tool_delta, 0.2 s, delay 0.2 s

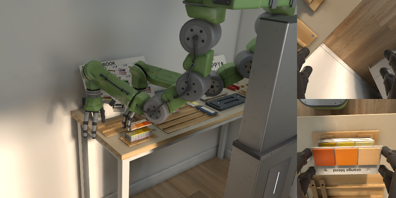R -19 639 1219, 0 100 0, -80 0 -60, 116, tips 18 -66 147, 18 66 147, -18 66 147, -18 -66 147. L -206 620 1134, 0 100 0, -13 0 -99, 126, tips 18 71 146, 18 -72 147, -18 -72 147, -18 72 147. Base. Camera 711, 2 39 92, 100 -4 0

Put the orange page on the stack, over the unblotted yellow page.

R500499513500500500485t500505501i500491502m500491502r500510502 L500500500t500500500i500500500m500500500r500499500 B500500500
